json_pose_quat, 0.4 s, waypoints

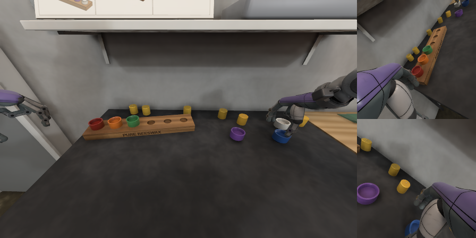R 553 -353 75, 0 0 -100, 100 2 0, 66, tips 15 6 124, 24 87 125, 6 88 125, -10 40 66. L 477 424 122, -1 0 -100, -81 58 0, 67, tips 15 -6 125, 24 -87 125, 6 -88 125, -10 -40 66. Base. Head 0 35. Camera 224 0 332, 82 0 -57, 0 -100 0
{"right": {"position": [0.553, -0.353, 0.075], "rotation": [0.002, -0.698, -0.716, -0.001], "gripper": 0.066, "thumb": [0.015, 0.006, 0.124], "index": [0.024, 0.087, 0.125], "middle": [0.006, 0.088, 0.125], "ring": [-0.010, 0.040, 0.066]}, "left": {"position": [0.477, 0.424, 0.122], "rotation": [0.003, 0.458, -0.889, -0.001], "gripper": 0.067, "thumb": [0.015, -0.006, 0.125], "index": [0.024, -0.087, 0.125], "middle": [0.006, -0.088, 0.125], "ring": [-0.010, -0.040, 0.066]}, "base": [0.000, 0.000, 0.000], "head": [0.001, 0.612]}

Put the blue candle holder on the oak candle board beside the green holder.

{"right": {"position": [0.553, -0.386, 0.064], "rotation": [0.000, -0.710, -0.704, 0.001], "thumb": [0.015, 0.007, 0.124], "middle": [0.006, 0.087, 0.125]}, "left": {"position": [0.477, 0.425, 0.121], "index": [0.024, -0.088, 0.125], "middle": [0.006, -0.087, 0.125]}}
